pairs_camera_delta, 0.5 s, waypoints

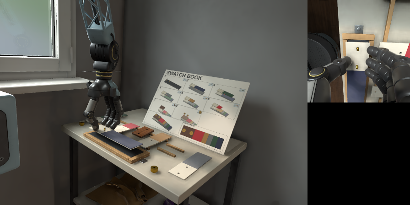R -201 82 836, -9 97 23, 67 -11 74, 33, tips 0 -29 176, 30 27 178, 0 27 178, -30 27 178. Camera 1158, 9 -97 -24

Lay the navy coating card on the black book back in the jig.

position x=-1 y=+12 z=+3 rotation rx=+0.0 ry=+0.0 rz=+0.0 grip=-15 thumb thumb_x=+0 thumb_y=+20 thumb_z=-7 index index_x=+0 index_y=-10 index_z=-3 middle middle_x=+0 middle_y=-10 middle_z=-4 ring ring_x=+0 ring_y=-10 ring_z=-3
